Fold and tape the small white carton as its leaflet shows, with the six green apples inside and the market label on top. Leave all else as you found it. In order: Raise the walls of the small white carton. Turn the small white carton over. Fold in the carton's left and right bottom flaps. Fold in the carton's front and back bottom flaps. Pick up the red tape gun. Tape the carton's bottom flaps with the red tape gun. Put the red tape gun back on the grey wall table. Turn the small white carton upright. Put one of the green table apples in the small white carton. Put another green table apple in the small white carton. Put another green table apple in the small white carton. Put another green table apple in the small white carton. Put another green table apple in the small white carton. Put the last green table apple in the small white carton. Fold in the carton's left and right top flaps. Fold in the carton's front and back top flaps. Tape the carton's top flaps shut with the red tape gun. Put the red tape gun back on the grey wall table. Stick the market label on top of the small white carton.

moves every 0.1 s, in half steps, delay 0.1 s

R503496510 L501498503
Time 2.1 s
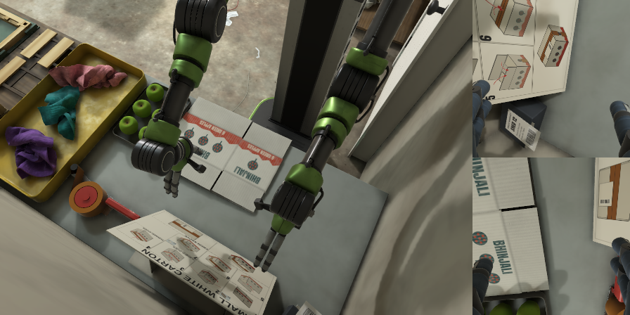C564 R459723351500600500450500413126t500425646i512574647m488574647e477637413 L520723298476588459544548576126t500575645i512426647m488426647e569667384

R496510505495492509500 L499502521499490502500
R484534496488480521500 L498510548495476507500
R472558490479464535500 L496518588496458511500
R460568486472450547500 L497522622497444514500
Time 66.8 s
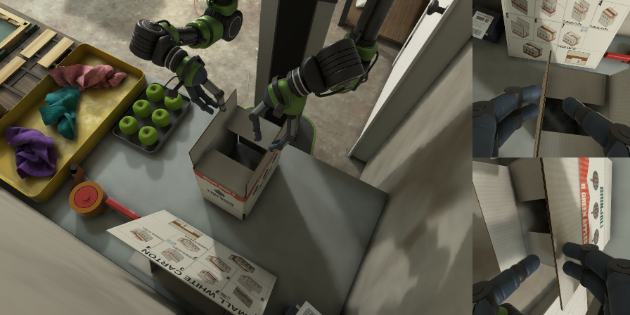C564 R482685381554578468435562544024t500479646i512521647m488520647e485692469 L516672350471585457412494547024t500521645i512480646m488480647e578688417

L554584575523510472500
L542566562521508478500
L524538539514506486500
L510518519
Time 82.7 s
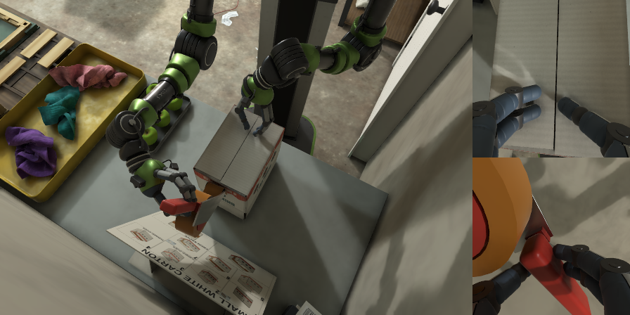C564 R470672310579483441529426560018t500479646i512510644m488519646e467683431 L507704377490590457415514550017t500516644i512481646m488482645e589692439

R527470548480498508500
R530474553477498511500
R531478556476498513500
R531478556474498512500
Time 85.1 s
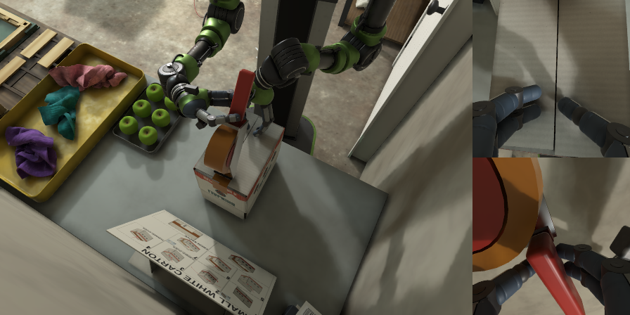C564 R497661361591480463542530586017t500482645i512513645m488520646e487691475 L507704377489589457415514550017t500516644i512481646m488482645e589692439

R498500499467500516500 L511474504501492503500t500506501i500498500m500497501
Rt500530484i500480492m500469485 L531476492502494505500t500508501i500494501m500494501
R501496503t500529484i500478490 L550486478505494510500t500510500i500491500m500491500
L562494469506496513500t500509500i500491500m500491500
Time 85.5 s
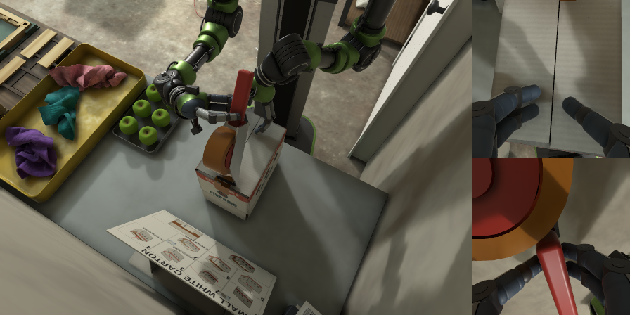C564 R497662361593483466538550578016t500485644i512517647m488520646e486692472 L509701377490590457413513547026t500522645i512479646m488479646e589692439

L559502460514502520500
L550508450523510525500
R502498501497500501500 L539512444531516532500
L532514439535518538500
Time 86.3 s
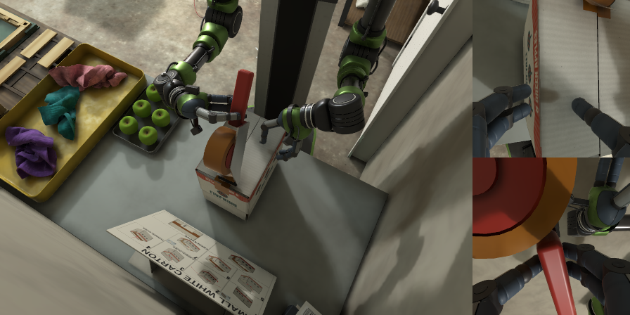C564 R497662361593483466538551577016t500485644i512517647m488520646e486692472 L522704361458590487421471554044t500531645i512470647m488470647e588691432

L502528488514506514500
L504528495
L503522499
Lt500498500
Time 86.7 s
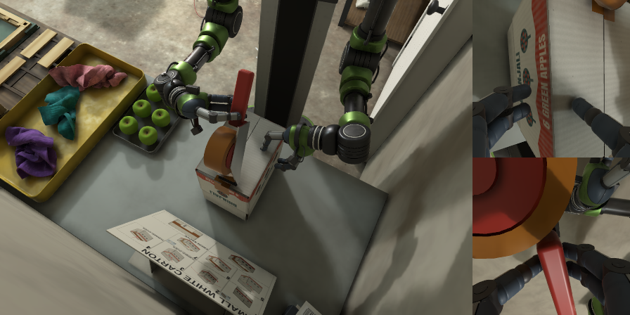C564 R497662361593483466538551577016t500485644i512517647m488520646e486692472 L522709357445583504430451552046t500533645i512470647m488470647e587691427

hold
Lt500494500
Lt500493500
Rt500527486i500476489 Lt500492500
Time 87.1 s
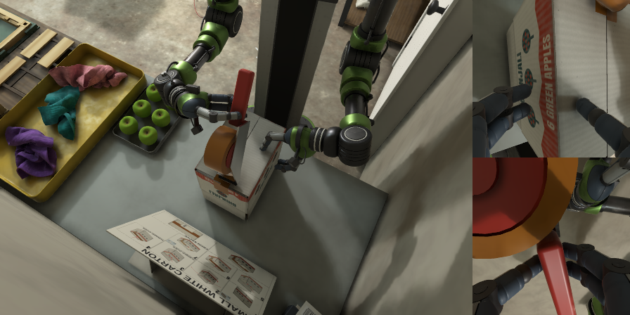C564 R497662361593483467538551577016t500485644i512517647m488520646e486692472 L522710357444582504431450552049t500536646i512470647m488470647e587691427

Lt500490500
R501498503504500499500
R502496501518498496500 Lt500489499
R504494499532496493500 Lt500488499
R508494501544494490500 Lt500488498
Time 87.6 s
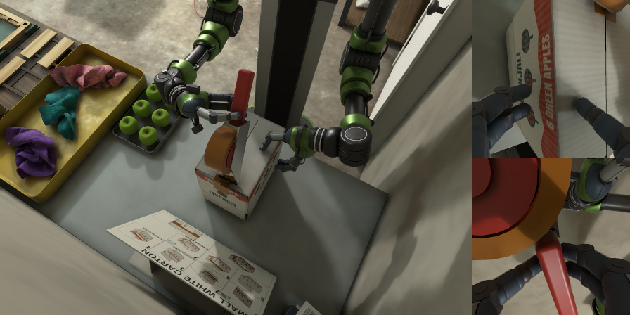C564 R498661361593483466538546581016t500485644i512516646m488520646e486692472 L522710357443582504431450552048t500535646i512470647m488470647e587691427

R511496506545494488500 Lt500487498
R518500526t500529485i500479491 Lt500487498
R524504545513498498500 L501512503t500487498
R530508558502500501500t500531484i500482492 Lt500487498
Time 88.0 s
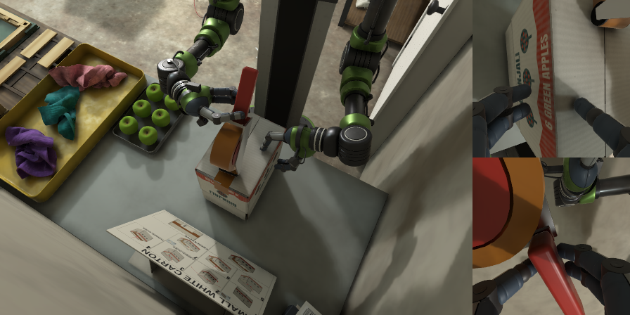C564 R500660363593485466537526589017t500483645i512513646m488520646e487691474 L522710357443582504431450552046t500534646i512470647m488470647e587691427

R533510563499500502500 Lt500486498
R533510563499500502500
R533510563499498504500
R533510563497498501500
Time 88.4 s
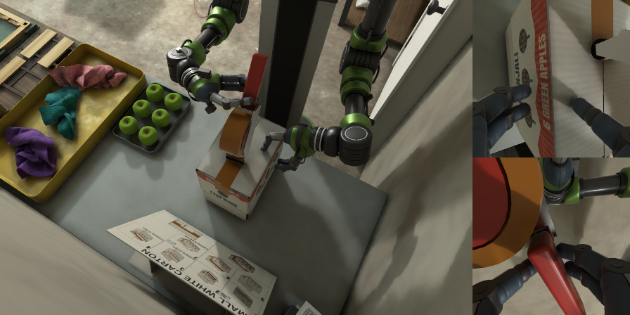C564 R505661374593486466537529588017t500483645i512513646m488520646e491690485 L522709357443582504431450552044t500532645i512470647m488470647e587691427

R533512563497498501500
R533510563497500501500
R533510563499500502500
R533510561499500502500
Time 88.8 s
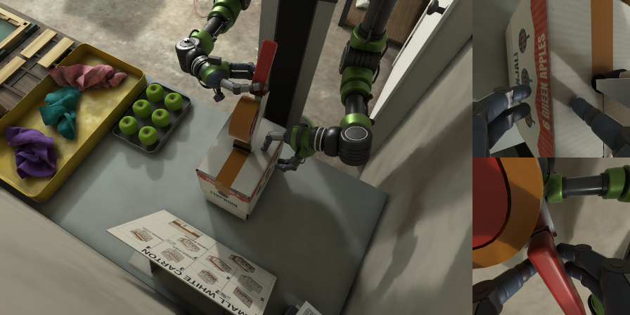C564 R511662385593487467536534587017t500483645i512513646m488520646e495686497 L522709357443582504431450552044t500531645i512470647m488470647e587691427

R533510561499498502500 Lt500487499
R533510563497498501500
R533510563497498501500
R533512563499500502500 Lt500488498
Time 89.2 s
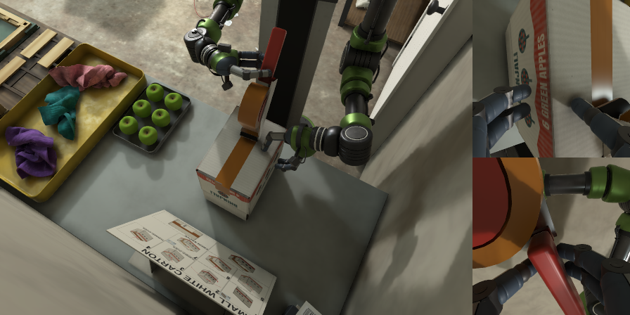C564 R516663394594488467535537586017t500483645i512513646m488520646e498681509 L522709357443582504431450552043t500531646i512470647m488470647e587691427

R533512561499500502500 L499516502
R533512561499500502500
R531512560499500502500t500531483i500483493m500469484
R530510558499500502500 Lt500489498
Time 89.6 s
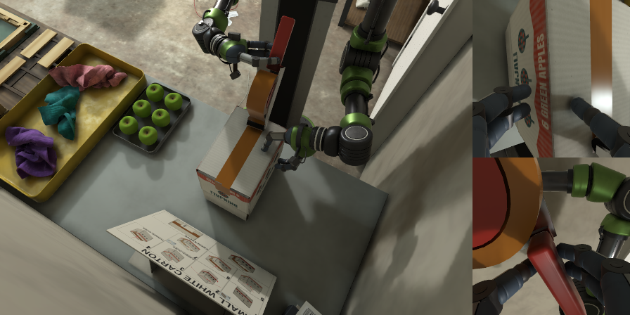C564 R523665406594488467534542584017t500483645i512513646m488520646e499674521 L522709357443582504431450552043t500530646i512470647m488470647e587691427

R525508549497498503500
R517504529487498508500
R507500511476500513500 Lt500490498
R501496498466500518500
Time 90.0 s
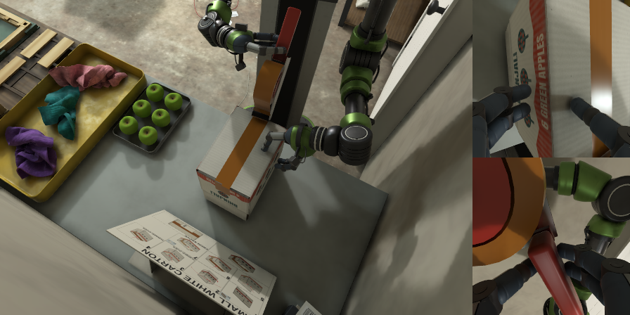C564 R527665414594490469532549581016t500483645i512514646m488519646e497668529 L522709357443582504431450552043t500530646i512470647m488470647e587691427

R502494501461500520500
R509492516467500516500t500530484i500480491
R516496531477500511500t500528485i500477490 Lt500490498
R519506536485500507500 Lt500490498
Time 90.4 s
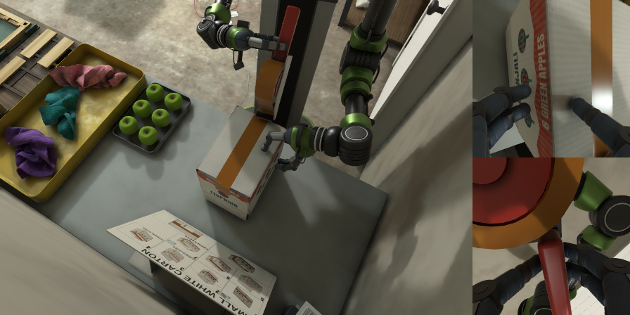C564 R528665416595494470526568569015t500485644i512518647m488518645e498669527 L522709357443582504431450552043t500531645i512470647m488470647e587691427

R514522531487500506500t500527486i500474488
R510536520487498506500
R507538511490498505500 Lt500491499
R505528504
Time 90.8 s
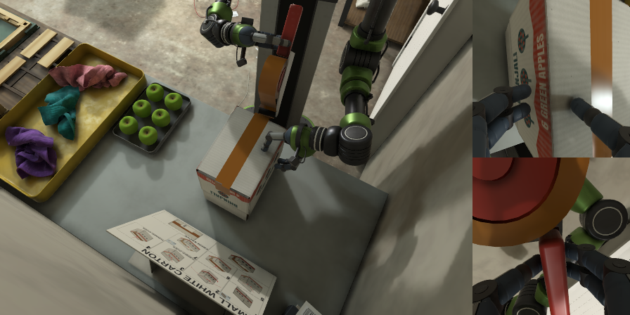C564 R530669421596496471523574564015t500485644i512518647m488518645e495666531 L522709357443582504431450552043t500530645i512470647m488470647e587691427

hold
R501502498497500501500
Lt500491499
R500498500
R501498498497504501500
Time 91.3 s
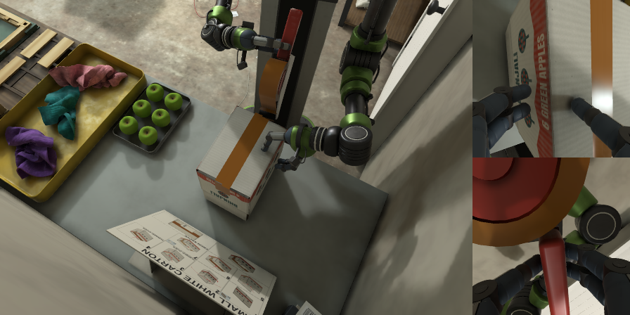C564 R530672421596496471522575563015t500485644i512518647m488518645e494667531 L522709357443582504431450552043t500531645i512470647m488470647e587691427

R499500496501512504500
R500500494497518509500
R500500494479514516500
R499500496462506523500
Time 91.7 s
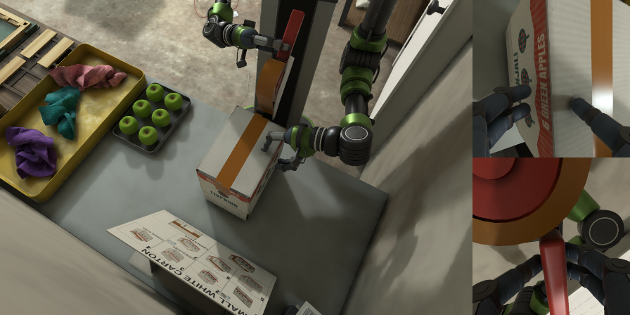C564 R530672420593499464524576561015t500485644i512518647m488518645e491665533 L522709357443582504431450552044t500531645i512470647m488470647e587691427

R499498496453502525500 Lt500492500
R499498497451500525500t500526487i500471487m500473487
R501498498453500524500
R499502497458500521500i500467485m500475487 Lt500491499
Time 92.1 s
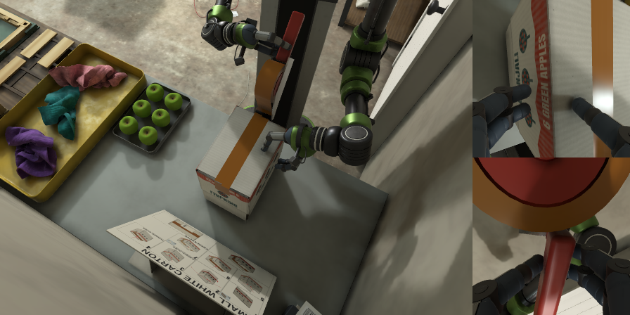C564 R530672420593502463513591539016t500485644i512522648m488516645e493666531 L522709357443582504431450552045t500532646i512470647m488470647e587691427

R500514500469500516500i500465483
R501526503476500513500i500466484
R503534503482500508500i500466485
R503538503484500509500 Lt500490498
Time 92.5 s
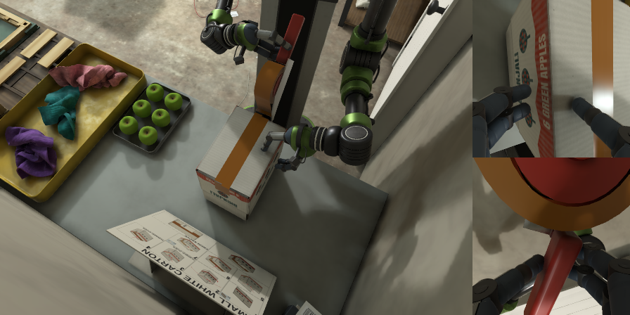C564 R531675422592504462507596525018t500485644i512525649m488516645e495668529 L522709357443582504431450552044t500532646i512470647m488470647e587691427

R503540503484500509500t500525488i500463483m500476487
R502540505484500509500
R505538504484500509500i500465484
R503534503485500507500
